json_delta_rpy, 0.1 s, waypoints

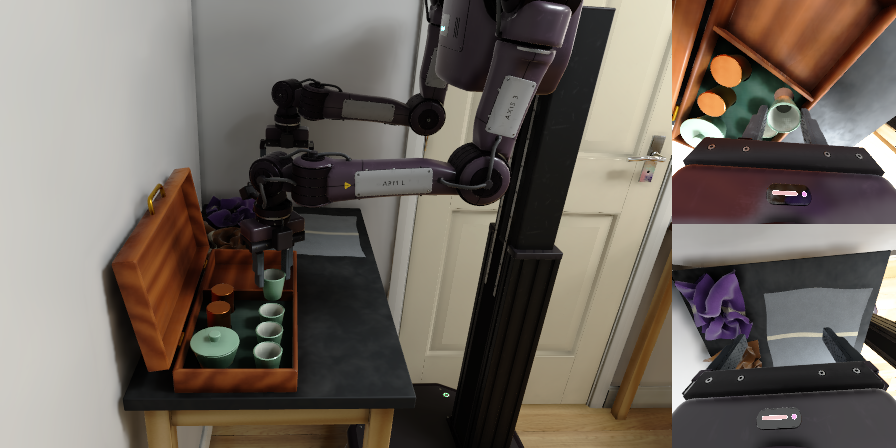R 449 -285 148, 0 0 -100, -100 0 0, 110. L 473 183 95, 0 0 -100, -86 -50 0, 46. Base. Camera 454 1040 600, -10 -90 -41, -99 8 6

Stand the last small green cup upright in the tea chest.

{"right": {"position": {"x": 0.6, "y": -0.1, "z": -0.7}, "rotation": {"roll": -0.1, "pitch": 0.0, "yaw": 0.8}}, "left": {"position": {"x": 0.6, "y": 1.4, "z": -22.0}, "rotation": {"roll": 0.2, "pitch": 0.1, "yaw": -0.1}, "grip": 0.38}, "base": {"forward": 0.6, "left": -0.4, "turn_left": 0.0}}
